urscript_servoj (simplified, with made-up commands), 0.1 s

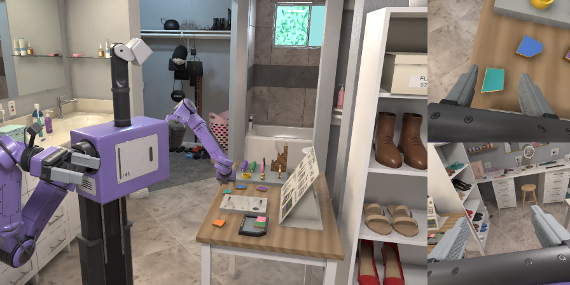R joints 1 38 -115 141 70 106 -39, 350 -352 481, 82 55 -18, 55 -83 -2, 94. L joints 68 128 63 128 9 88 113, 95 628 64, -30 60 -75, 90 44 0, 62. Torso joints 833. Base. Camera 1124 -834 809, -59 76 -28, 79 61 1
right: servoj([0.0134, 0.6692, -2.0071, 2.4535, 1.2250, 1.8475, -0.6855])
right: rq_move(0)
left: servoj([1.1793, 2.2360, 1.0992, 2.2268, 0.1503, 1.5387, 1.9777])
left: rq_move(86)
set_torso([0.833])
set_base([0.000, 0.000, 0.0000])

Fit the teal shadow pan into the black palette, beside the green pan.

right: servoj([0.0142, 0.6700, -2.0080, 2.4544, 1.2247, 1.8470, -0.6837])
left: servoj([1.2188, 2.1823, 1.0043, 2.1483, 0.1341, 1.4827, 2.0413])
set_base([0.000, 0.000, -0.0001])
